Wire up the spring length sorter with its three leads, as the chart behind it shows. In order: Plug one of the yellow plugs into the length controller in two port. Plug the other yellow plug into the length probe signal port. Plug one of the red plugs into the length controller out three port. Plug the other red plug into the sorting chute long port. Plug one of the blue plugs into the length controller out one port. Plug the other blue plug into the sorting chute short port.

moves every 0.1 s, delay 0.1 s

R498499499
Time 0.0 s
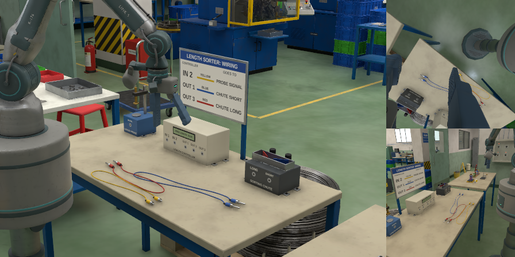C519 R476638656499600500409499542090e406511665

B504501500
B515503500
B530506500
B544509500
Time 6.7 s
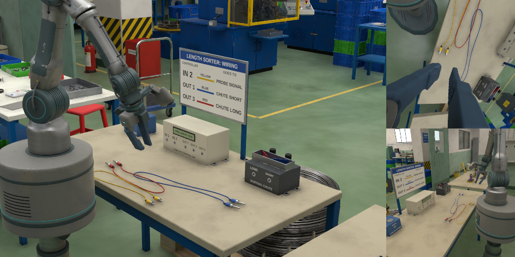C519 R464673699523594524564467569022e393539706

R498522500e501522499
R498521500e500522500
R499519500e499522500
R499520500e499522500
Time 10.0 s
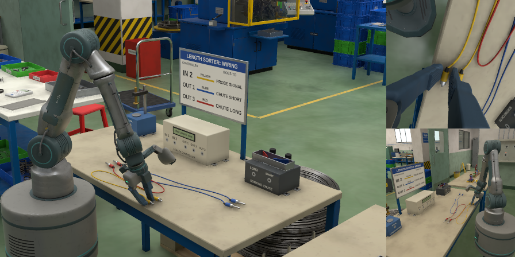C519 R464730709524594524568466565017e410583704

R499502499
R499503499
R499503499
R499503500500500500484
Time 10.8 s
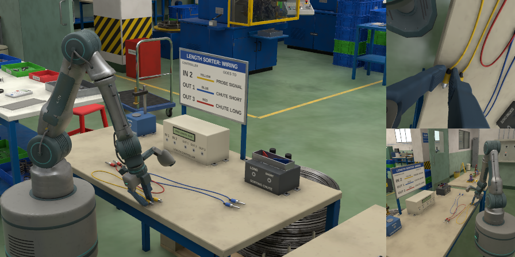C519 R464731708524594524568466565011e411584703

hold
hold
hold
hold
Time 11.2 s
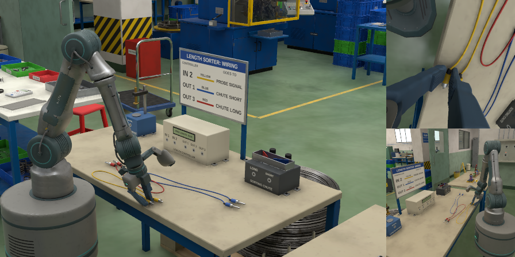C519 R464731708524594524568466565011e411584703

R501497502
R502490504
R503478509499497500500
R504468516499493501500
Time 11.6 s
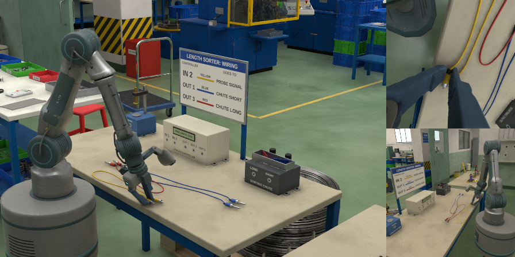C519 R465728709524594523568467566011e407582705

R509463530498487502500
R514463543498482502500
R518469552497479503500
R520475557497478503500
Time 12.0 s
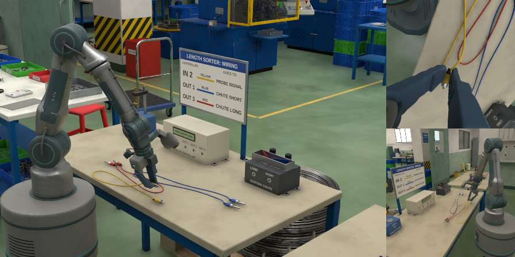C519 R469714722517596523554471579011e398579713

R521480559497478502500
R520483560498478501500
R517485561498479501500
R514487562497479501500
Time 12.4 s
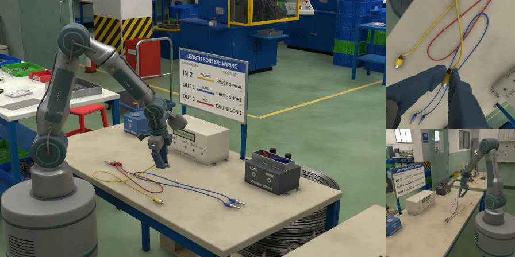C519 R478707746507598520527479594011e405581721

R507491564497478501500
R500496565497478501500
R492501565497478500500
R486504564497479500500
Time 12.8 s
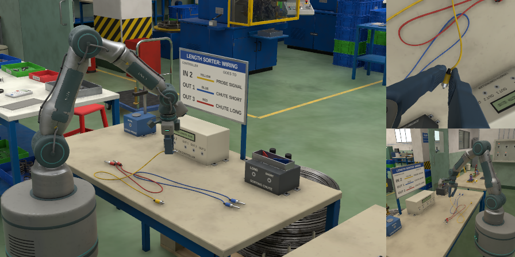C519 R480704772500599514498486599011e411585732

R480508562497479500500
R477510561497479500500
R476512560497478499500
R477513560497478498500
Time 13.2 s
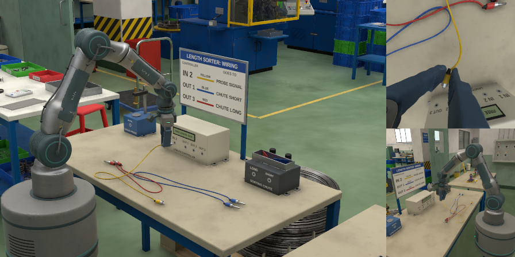C519 R473707797498600508468492594011e413590746

R482517560497478498500
R488520558497479498500
R498522547498482499500
R506521534499486499500
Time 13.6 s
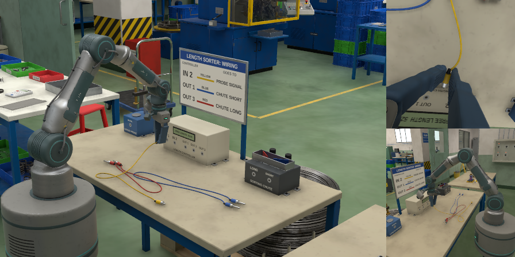C519 R467714821499600501441499581011e416599762

R509517519500492499500
R507511510
R504505503
hold
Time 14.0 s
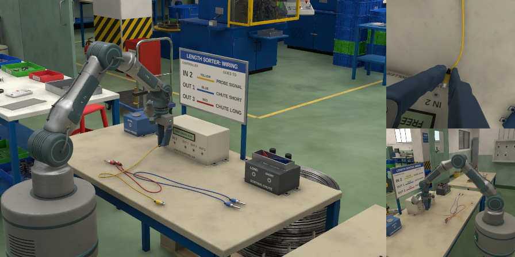C519 R471721829500600500433500574011e419605768

hold
hold
hold
hold
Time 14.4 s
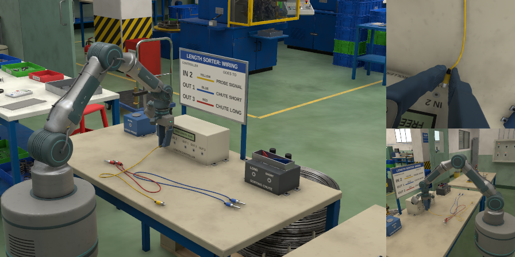C519 R471721829500600500433500575011e420605768

hold
hold
hold
hold
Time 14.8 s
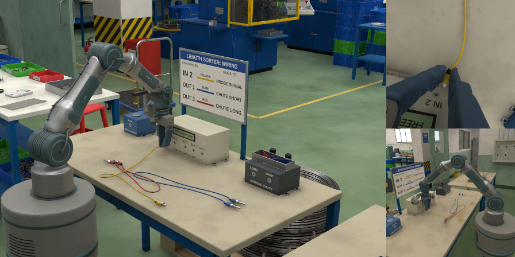C519 R471721829500600500433500575011e420605768

R501498499
R503498499
R505498499500499500500
R505498500
